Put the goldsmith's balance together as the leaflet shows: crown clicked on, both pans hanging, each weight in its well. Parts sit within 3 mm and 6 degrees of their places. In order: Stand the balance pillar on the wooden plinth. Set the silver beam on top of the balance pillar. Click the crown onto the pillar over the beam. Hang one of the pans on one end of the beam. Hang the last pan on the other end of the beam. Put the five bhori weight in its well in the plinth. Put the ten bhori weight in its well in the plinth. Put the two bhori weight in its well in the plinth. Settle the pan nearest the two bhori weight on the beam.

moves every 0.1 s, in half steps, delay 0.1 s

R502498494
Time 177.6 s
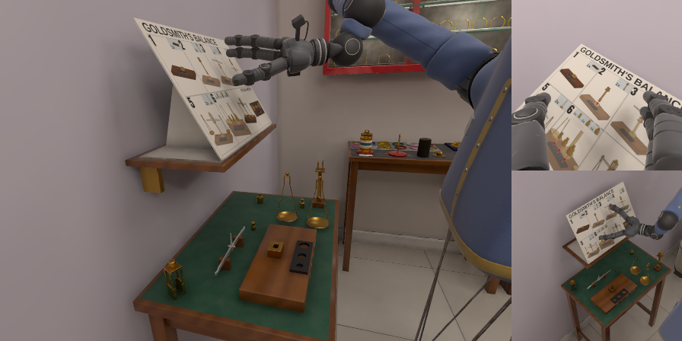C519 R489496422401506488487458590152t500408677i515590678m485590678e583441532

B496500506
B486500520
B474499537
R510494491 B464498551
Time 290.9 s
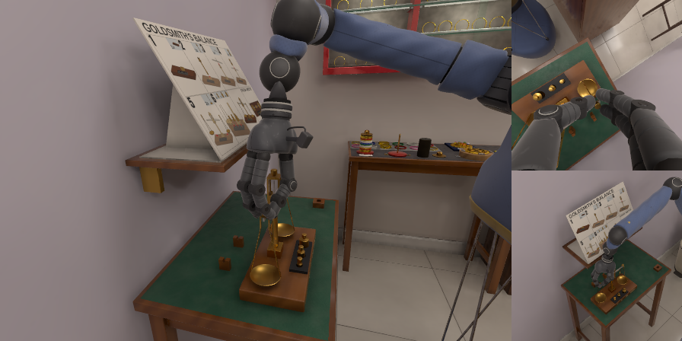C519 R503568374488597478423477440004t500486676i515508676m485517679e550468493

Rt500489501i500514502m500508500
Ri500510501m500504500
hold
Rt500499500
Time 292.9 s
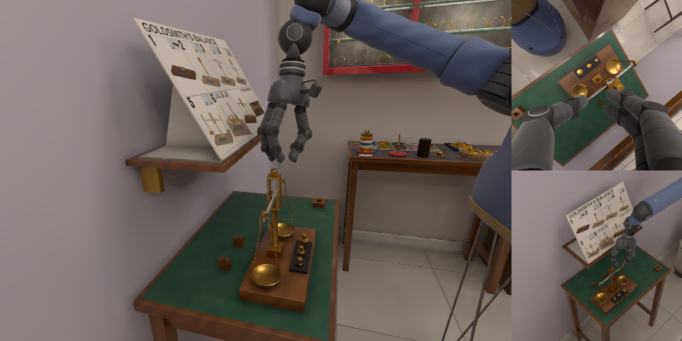C519 R516551412489597479419479446030t500473677i515525678m485526678e578457524

R503546528503502497500e502530520
R502530511e499520510
hold
hold
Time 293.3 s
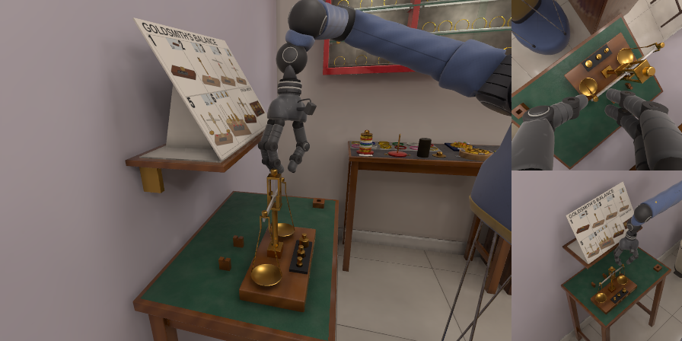C519 R516561421491598480417482447030t500473677i515525678m485526678e580463529

hold
R501498498
hold
hold
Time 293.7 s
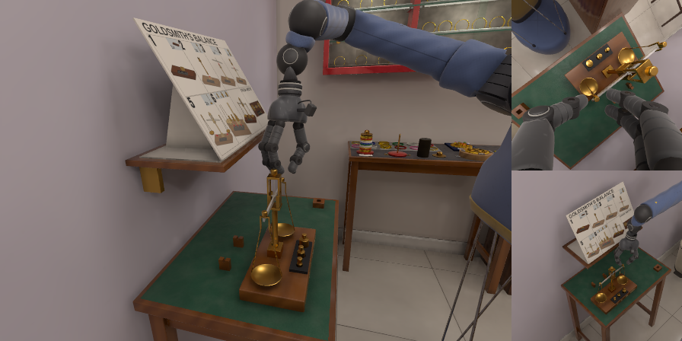C519 R516561421491598481417482447030t500473677i515525678m485526678e580463529

R501498496
hold
R501498498
R501498498
hold
R503494497t500496500i500504500m500504500
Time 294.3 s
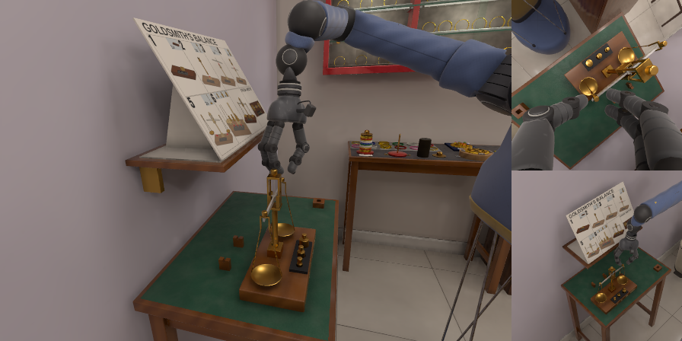C519 R516561421491598481417482447030t500473677i515525678m485526678e580463529

R511482499t500490500i500510500m500510500
R521466505
R542452508
R558444509
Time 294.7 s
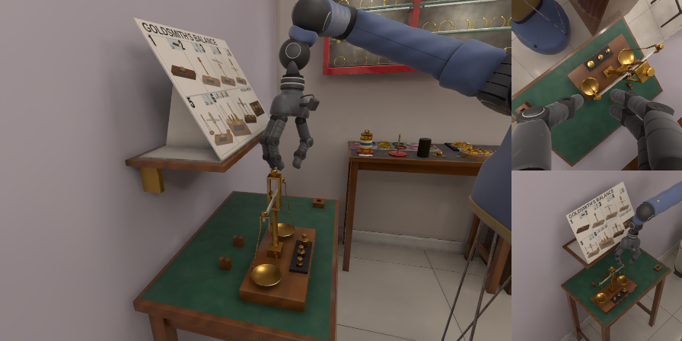C519 R519557422490598481417481447047t500464677i515534678m485534678e582462530

R566444510e552478528
R565452507e550478526
R551464505
R535476502
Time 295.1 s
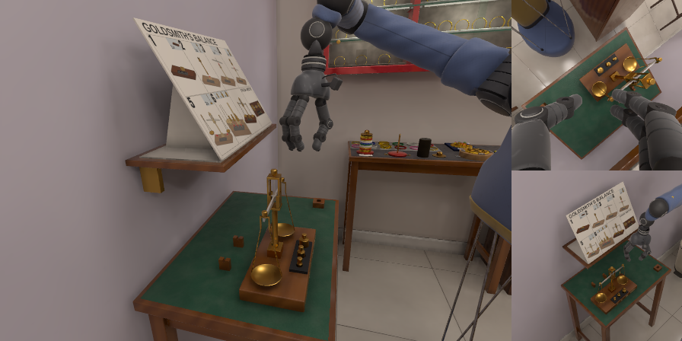C519 R532546425490598481417481447050t500463677i515535678m485536678e592457536

R519488500
hold
hold
hold
